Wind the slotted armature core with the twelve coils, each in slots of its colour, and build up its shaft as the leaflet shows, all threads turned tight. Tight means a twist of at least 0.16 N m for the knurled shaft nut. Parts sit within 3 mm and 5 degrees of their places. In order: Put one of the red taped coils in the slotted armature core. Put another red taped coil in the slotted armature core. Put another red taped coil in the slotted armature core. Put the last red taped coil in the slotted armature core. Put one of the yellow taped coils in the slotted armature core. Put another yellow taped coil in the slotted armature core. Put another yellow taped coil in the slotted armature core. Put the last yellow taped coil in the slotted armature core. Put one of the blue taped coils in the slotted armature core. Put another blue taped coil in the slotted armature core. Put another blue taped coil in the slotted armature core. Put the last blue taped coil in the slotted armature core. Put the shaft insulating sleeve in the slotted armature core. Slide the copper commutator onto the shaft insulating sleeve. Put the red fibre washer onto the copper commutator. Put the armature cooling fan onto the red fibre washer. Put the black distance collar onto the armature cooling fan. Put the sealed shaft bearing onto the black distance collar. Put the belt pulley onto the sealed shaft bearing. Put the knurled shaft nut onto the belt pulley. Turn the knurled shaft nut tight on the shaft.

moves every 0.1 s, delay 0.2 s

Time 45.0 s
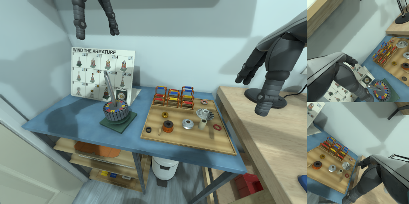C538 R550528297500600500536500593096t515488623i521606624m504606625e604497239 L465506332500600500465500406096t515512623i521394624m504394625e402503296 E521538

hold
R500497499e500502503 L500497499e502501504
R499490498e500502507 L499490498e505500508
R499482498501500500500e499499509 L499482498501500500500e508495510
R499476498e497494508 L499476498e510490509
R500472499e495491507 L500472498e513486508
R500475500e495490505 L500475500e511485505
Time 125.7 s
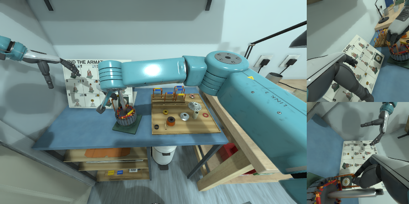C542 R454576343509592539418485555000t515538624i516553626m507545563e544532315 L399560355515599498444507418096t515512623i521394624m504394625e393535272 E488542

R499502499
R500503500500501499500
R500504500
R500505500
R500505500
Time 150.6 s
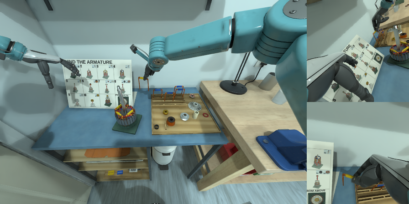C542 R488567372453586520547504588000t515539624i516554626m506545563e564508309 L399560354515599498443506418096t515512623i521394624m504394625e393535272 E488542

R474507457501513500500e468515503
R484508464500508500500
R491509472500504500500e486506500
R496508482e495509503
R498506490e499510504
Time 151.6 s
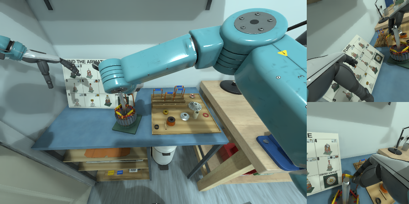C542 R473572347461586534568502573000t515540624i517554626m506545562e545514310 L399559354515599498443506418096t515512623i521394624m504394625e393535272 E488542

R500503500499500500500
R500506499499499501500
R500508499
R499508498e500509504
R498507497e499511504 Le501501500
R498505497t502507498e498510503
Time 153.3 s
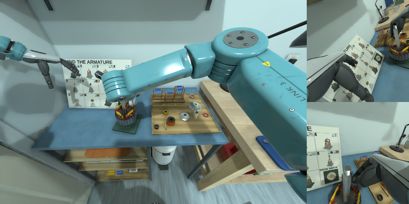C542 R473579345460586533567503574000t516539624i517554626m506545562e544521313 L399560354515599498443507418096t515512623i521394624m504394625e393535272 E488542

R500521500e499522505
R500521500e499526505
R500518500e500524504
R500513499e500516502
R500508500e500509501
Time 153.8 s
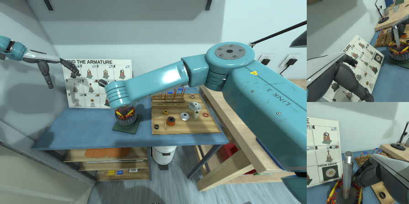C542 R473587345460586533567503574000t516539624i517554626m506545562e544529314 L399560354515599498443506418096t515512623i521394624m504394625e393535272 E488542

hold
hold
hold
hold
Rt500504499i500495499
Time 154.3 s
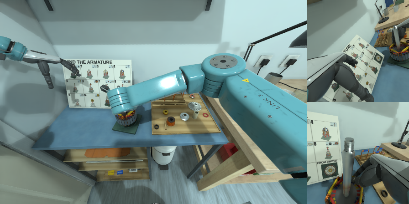C542 R472591345460586533567503574000t516539624i517554626m506545562e544534315 L399560355515599498444506418096t515512623i521394624m504394625e393535272 E488542

Rt501500500i500499500
Rt500499500i500501500
Rt500498500i500501500
Rt500498500i500504500
Ri499508501
Rt500495499i498513500m500499504
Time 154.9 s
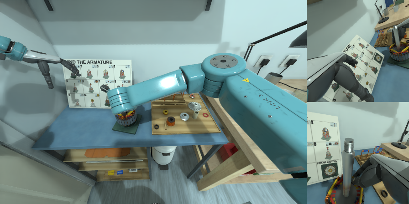C542 R472591345460586533567503574000t516536625i517553626m506545562e544534315 L399560355515599498443507418096t515512623i521394624m504394625e393535272 E488542

Ri498514499m500499506
Rt500498500i499507499m500501507
Ri500499499m500500506
Rt500501500m500500505
R500499500m500499504
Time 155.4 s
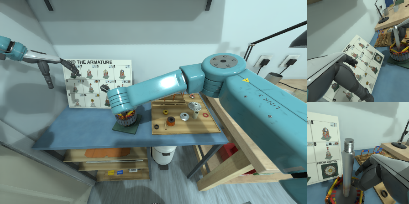C542 R472591345460586533567503574008t515532624i515565626m507544568e544534315 L399560355515599498443507418096t515512623i521394624m504394625e393535272 E488542

R501496500m500500502
R501492501m500500502
R504489504
R509488508
R516488514500498500500
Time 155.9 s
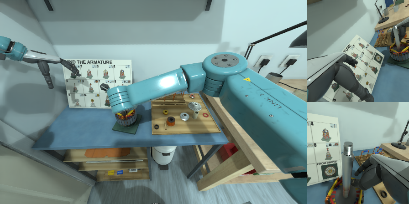C542 R473590346460586533567503574005t515533624i516561626m507544573e545533315 L399560355515599498444507418096t515512623i521394624m504394625e393535272 E488542

R522489521500496500500
R529492529501491501500e541494502
R534496536502486503500e553498500
R538499541503481504500e561503496
R540501545503477505500e563508491
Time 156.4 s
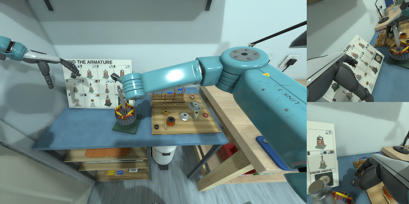C542 R482584355458585531562503578005t515533624i516561626m507544574e557530316 L399560355515599498444507418096t515512623i521394624m504394625e393535272 E488542

R541504547503474505500e556511488
R540506546503474505500e545512487
R536507541502477506500e528510491
R528508533502481505500
R519507524502487504500
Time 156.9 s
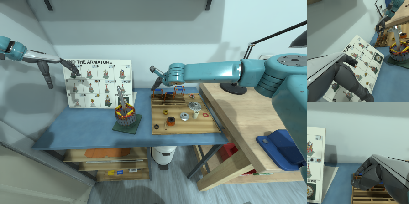C542 R501585377442580513525503597005t515533624i516561626m507544574e586534312 L399560354515599498443507418096t515512623i521394624m504394625e393535272 E488542

R510506514502494502500
R504505506501498501500
R501503502
hold
hold
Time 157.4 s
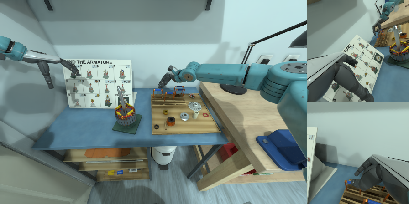C542 R510588388436577502505501600005t515533624i516561626m507544574e590537311 L399560354515599498444506418096t515512623i521394624m504394625e393535272 E488542

hold
R500503500
R500507499
R501511499
R501514499500499500500t500502500i500497500
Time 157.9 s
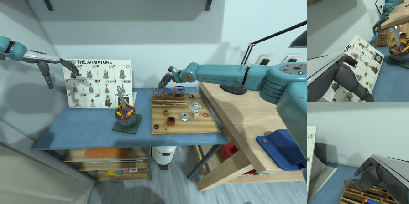C542 R510589388436577502505501600005t515533624i516561626m507544574e590538311 L399560355515599498444507418096t515512623i521394624m504394625e393535272 E488542

R501512500t499504500i500495500
R500509500t500504500i501494500
Rt500504500i501494500
R500501500t500504500i501494500
Rt500504500i500495499
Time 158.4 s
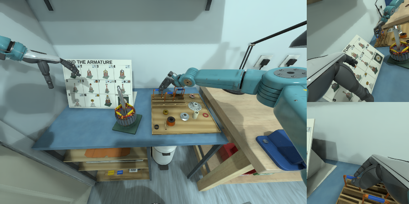C542 R510595388436577502504501600000t515536624i516556626m507544574e590541311 L399560355515599498443507418096t515512623i521394624m504394625e393535272 E488542

Rt500501500i500497499
R500499500t501505498i501494497m500500498
R500495500t501509496i502490496m500500497
R500490500t501511496i502490496
R500485500m500500497e500489500
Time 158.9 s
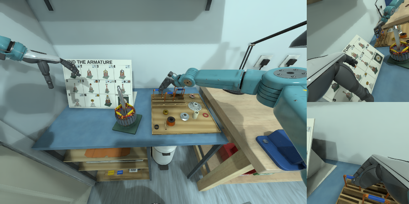C542 R511595388436577502504501600000t515537624i516553625m507544573e590541311 L399560355515599498443507418096t515512623i521394624m504394625e393535272 E488542

R500482500m500500497
R500480500m500500497
R500483500m500500497
R500487500
R500494499m500500497
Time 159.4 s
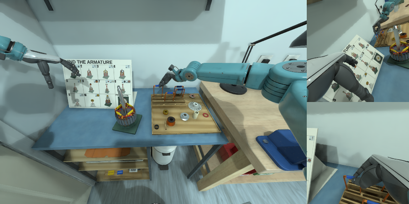C542 R511586388436577502504501600000t515538624i517553625m507544569e590536311 L399560354515599498443507418096t515512623i521394624m504394625e393535272 E488542

hold
Rm500500497
hold
R499499500
R499496499t501508497i501491497m500501498
R497492495
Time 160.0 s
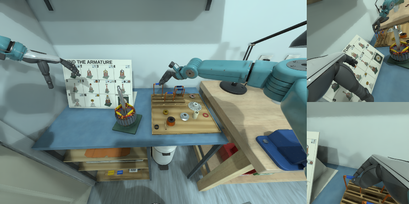C542 R511584387436577502504501600000t515538624i517553625m507544564e591535310 L399560354515599498444507418096t515512623i521394624m504394625e393535272 E488542

R494486486500501500500i501492497
R489482476499502500500t501507498
R483479465499503501500
R479477456499504501500
R477477450500504500500i501493498e503483495
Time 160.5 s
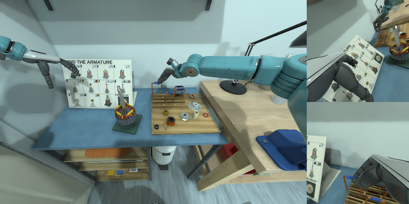C542 R507577380436576503506502600000t515538624i516553625m507545563e593532309 L399560354515599498444507418096t515512623i521394624m504394625e393535272 E488542

R475477448499504500500
R474477447499504501500
R474478448499503501500
R473482452499503500500e480482504
R471487458499503500500e473481506
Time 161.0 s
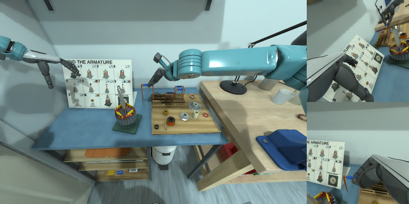C542 R495565354435575508514502599000t515538624i516553626m507545563e594524307 L399560354515599498443507418096t515512623i521394624m504394625e393535272 E488542

R468495465499502500500e467485508
R466501473499502500500e463492510
R465506480e460495509
R467510485499501500500
R472510488
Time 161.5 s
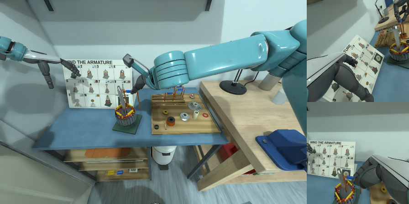C542 R478561335435575510519503598000t515538624i516553626m507545563e579517310 L399560355515599498444506418096t515512623i521394624m504394625e393535273 E488542

R479508491
R487506495
R493504498
R497503499
hold
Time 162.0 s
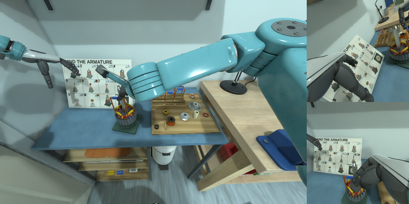C542 R467565330435575510520503598000t515538624i516553626m507545563e564517313 L399559354515599498443507418096t515512623i521394624m504394625e393535272 E488542

hold
R500500500500501500500
hold
hold
R501501499503501501500
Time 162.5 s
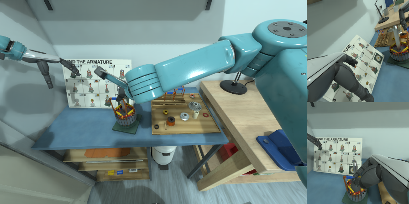C542 R467565329435575511520504598000t515538624i516553626m507545563e563518313 L399559354515599498443506418096t515512623i521394624m504394625e393535272 E488542

R502502499505501502500
R502505499503501502500
R501507500
R500510500e497504501
R500512500e497504501
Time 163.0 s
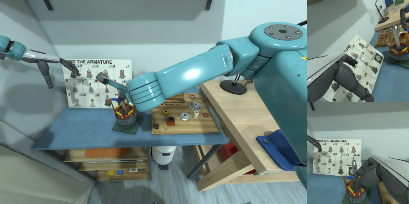C542 R467567329434573515522500598000t515538624i516553626m507545563e563519314 L399559354515599498443507418096t515512623i521394624m504394625e393535272 E488542

R500511501
R500509502
R500506503
R500505503
R501504502
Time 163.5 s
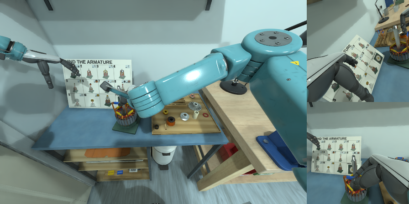C542 R467572330434573515522500598000t515538624i516553626m507545563e562522314 L399560354515599498444506418096t515512623i521394624m504394625e393535272 E488542

R501504502
R500505501
R500505500
R500504500
R500502500e500505501
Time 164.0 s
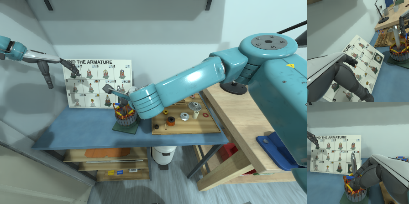C542 R467575331434573515522500598000t515538624i516553626m507545563e562523315 L399560354515599498443507418096t515512623i521394624m504394625e393535272 E488542

Re500506501
R500500500
hold
hold
R500504500
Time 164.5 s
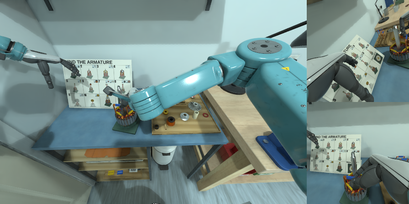C542 R467576331434573515522500598000t515538624i516553626m507545563e562526315 L399560355515599498444507418096t515512623i521394624m504394625e393535272 E488542

R500509500
R500516500e499517503
R500521500e500526504
R500522500e502530504
R500519500e502528502
R500512500501500500500e501519501
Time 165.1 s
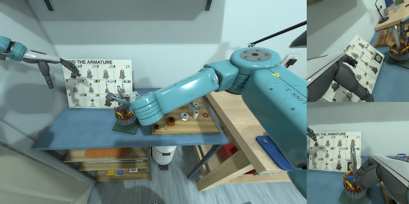C542 R467582331434573515522500598000t515538624i516553626m507545563e562532317 L399560355515599498443506418096t515512623i521394624m504394625e393535272 E488542

R500507500e500509500
hold
hold
hold
Rt501504499i501496499
